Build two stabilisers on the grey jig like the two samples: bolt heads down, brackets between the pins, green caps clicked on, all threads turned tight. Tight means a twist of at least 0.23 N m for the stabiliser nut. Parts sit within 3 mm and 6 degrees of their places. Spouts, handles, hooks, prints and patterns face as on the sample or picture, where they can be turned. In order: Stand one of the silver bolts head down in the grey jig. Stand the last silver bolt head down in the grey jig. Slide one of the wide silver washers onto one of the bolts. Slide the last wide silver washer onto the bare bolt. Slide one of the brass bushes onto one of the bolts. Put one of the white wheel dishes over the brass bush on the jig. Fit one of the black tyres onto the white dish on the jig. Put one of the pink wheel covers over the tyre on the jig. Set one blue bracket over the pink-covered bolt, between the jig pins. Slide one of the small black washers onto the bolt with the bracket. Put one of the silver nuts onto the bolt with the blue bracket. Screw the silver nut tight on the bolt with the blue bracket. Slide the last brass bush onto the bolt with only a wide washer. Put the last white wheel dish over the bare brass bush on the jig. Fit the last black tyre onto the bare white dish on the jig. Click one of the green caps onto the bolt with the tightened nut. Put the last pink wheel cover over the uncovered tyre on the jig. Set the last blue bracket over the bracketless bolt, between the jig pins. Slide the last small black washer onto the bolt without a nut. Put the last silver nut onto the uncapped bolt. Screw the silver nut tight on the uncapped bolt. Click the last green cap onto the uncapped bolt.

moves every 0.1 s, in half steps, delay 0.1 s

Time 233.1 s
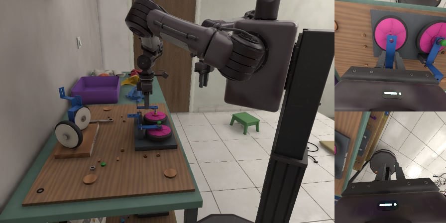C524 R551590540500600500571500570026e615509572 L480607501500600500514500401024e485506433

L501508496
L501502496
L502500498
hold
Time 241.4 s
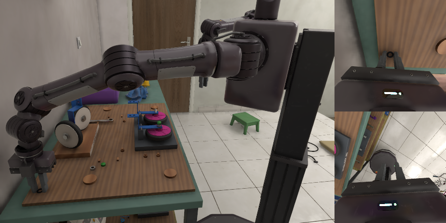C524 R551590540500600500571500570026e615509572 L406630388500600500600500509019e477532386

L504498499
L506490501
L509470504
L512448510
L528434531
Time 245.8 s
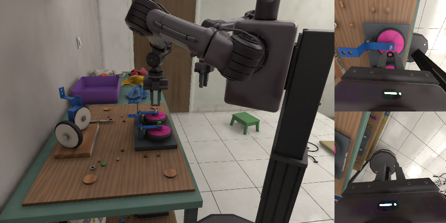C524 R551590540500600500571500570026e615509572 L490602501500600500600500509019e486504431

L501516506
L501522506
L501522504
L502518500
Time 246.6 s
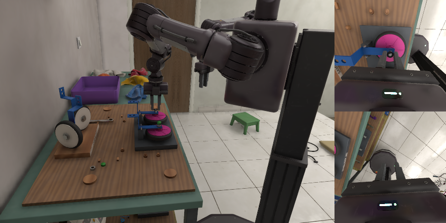C524 R551590540500600500571500570026e615509572 L490609502500600500600500509019e486508434

hold
L501500496
L501504496
L501510496
L502512498500500500510
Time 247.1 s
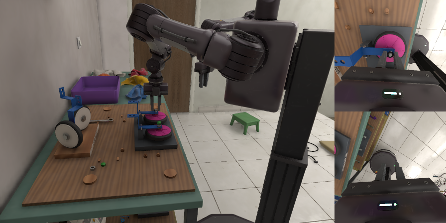C524 R551590540500600500571500570026e615509572 L490610502500600500600500509019e485509434

L500508498500500500506
L500504498
hold
hold
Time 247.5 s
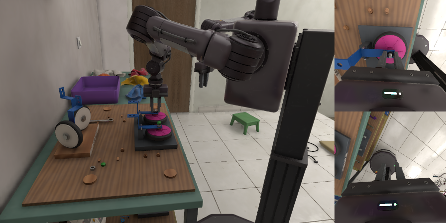C524 R551590540500600500571500570026e615509572 L490611502500600500600500509029e486510435

hold
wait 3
L502494498
L502486498
L501468496
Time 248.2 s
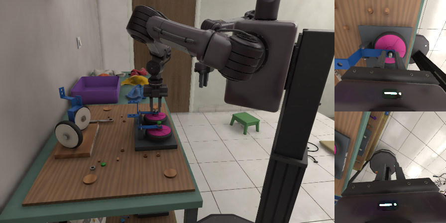C524 R551590540500600500571500570026e615509572 L490611502500600500600500509025e486509435

L497452493500496500500
L478448482500480500500
L459452467500462500500
L437472447500444500500
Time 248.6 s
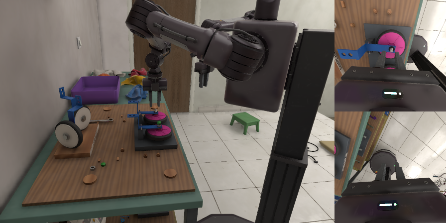C524 R551590540500600500571500570026e615509572 L486601500500600500598500520025e484504429

L422494431500430500500
L415514418500424500500
L414524410500424500500e479520431
L421530403500430500500
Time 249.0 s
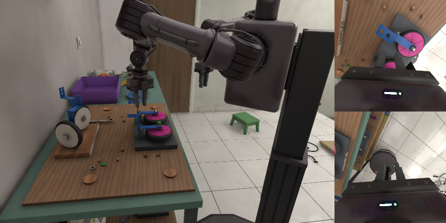C524 R550590540500600500571500570026e615509572 L469601485500600500574500567025e479508413

L426530400500436502500
L433530395500442500500
L438530390500448500500
L446530386498456500500
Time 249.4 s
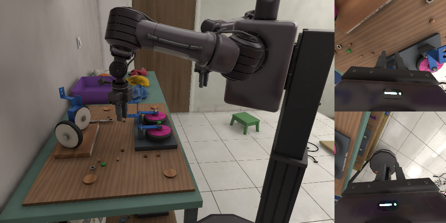C524 R551590540500600500571500570026e615509572 L452608462501600500534499594025e477513394

L454530387498464500500
L460530383500470502500e513512430
L467530382500476502500
L478524392500484500500
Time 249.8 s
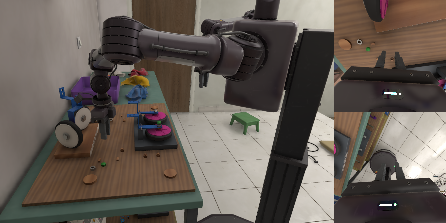C524 R550590540500600500571500570026e615509572 L442615437500600500508500600025e480517377

L484522403500492500500
L490516427500496500500
L496512448
L498504470
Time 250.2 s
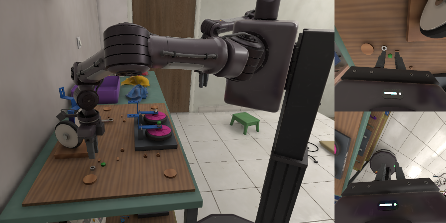C524 R550590539500600500571500570026e615509572 L438619418501600500501500600025e484519367

L502500487
L501498496
hold
hold
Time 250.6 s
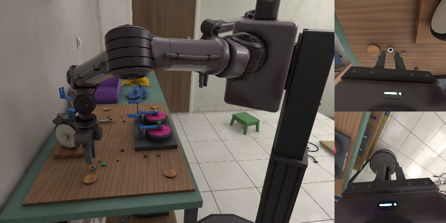C524 R550590539500600500571500570026e615509572 L438620415500600500501500600025e485520366

hold
hold
L502498502
L505498503
L505498503
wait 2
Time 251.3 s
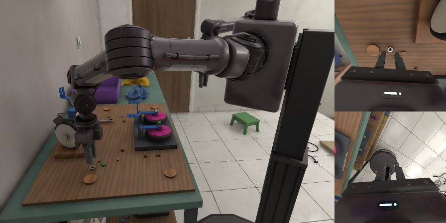C524 R551590539500600500571500570026e615509572 L438620415500600500501500600025e485520366

hold
L502502500
L502508500
L502520500
L502530500500502502500
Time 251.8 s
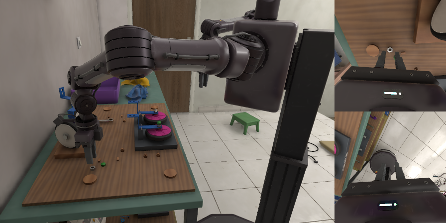C524 R551590539500600500571500570026e615509572 L438622415500600500501500600025e484520367

L502534498e495522505
L502530498
L504522499500500500500
L502510500
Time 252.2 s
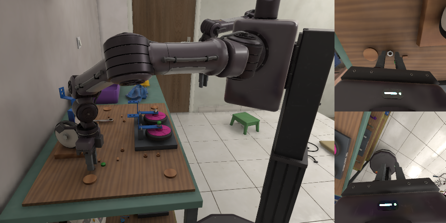C524 R550590539500600500571500570026e614508572 L438629415500600500502500600025e483524368

hold
hold
L504498499500500500474
hold
